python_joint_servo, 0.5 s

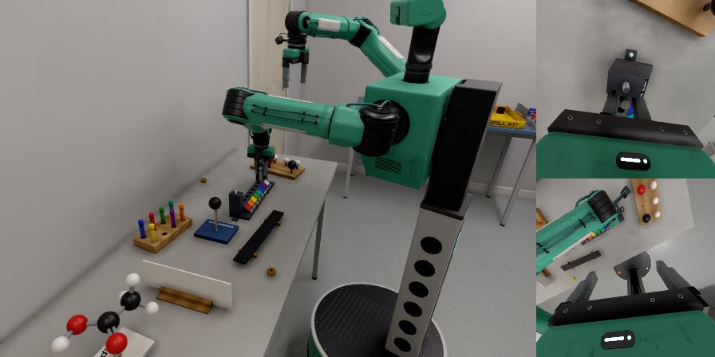R joints 123 17 -92 96 -58 95 -101, 487 7 475, 0 0 -100, 0 -100 0, 110. L joints 95 17 -120 87 96 -62 -5, 610 56 74, 0 0 -100, -95 -31 0, 26. Torso joints 673. Base. Camera -214 1117 722, 53 -72 -45, -80 -60 2
right.servo_j([2.147, 0.305, -1.603, 1.670, -1.011, 1.656, -1.761])
right.gripper.move(0.110)
left.servo_j([1.653, 0.295, -2.089, 1.512, 1.683, -1.085, -0.082])
left.gripper.move(0.026)
torso.move(0.673)
base.move(0.000, 0.000, 0.000)

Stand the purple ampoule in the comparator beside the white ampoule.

right.servo_j([2.153, 0.304, -1.599, 1.663, -1.005, 1.664, -1.763])
left.servo_j([1.692, 0.298, -2.095, 1.529, 1.715, -1.092, -0.087])
left.gripper.move(0.032)
torso.move(0.668)
